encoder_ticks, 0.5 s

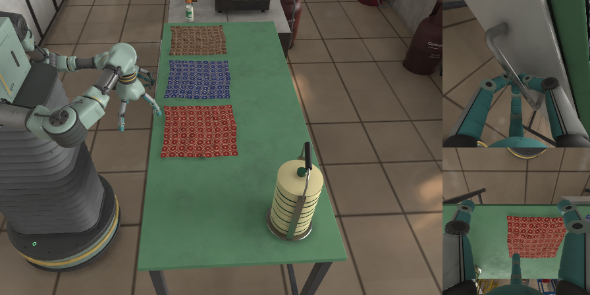R joints 89 25 -75 92 -138 131 139, 524 -103 1001, 0 0 -100, 50 87 0, 142, tips 0 -82 147, 71 41 146, -71 41 147. L joints -9 33 9 96 -150 41 -18, 496 463 707, 82 0 -57, 57 0 82, 0, tips 0 11 146, 5 -3 145, -5 -3 145. Torso joints 345. Base. Camera 771 -1046 1847, 4 67 -74, 100 -5 1
3063,2327,1190,3091,476,3539,3630,142,0,-82,147,71,41,146,-71,41,147,1944,2429,2153,3137,336,2516,1846,0,0,11,146,5,-3,145,-5,-3,145,345,0,0,2048

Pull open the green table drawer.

3063,2328,1191,3094,476,3540,3631,142,0,-82,147,70,40,147,-71,41,146,1910,2430,2170,3166,339,2514,1850,30,0,-14,130,-24,14,117,24,14,117,345,0,0,2048
